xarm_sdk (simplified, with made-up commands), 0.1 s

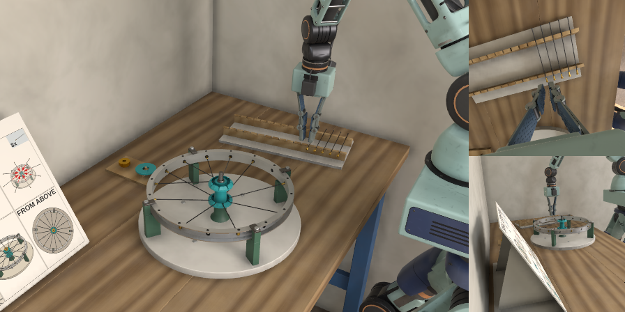R 434 -216 80, 0 0 -100, -99 -15 0, 12. Base. Camera -19 967 752, 42 -75 -51, -86 -51 3
arm.set_servo_cartesian([433.9, -215.5, 79.5, 179.8, -0.2, -81.4])
arm.set_gripper_position(74)
base.move(0.0, 0.0, 0.0)

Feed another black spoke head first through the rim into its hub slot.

arm.set_servo_cartesian([433.9, -215.6, 67.1, 179.8, -0.3, -81.4])
base.move(0.1, 0.0, 0.0)
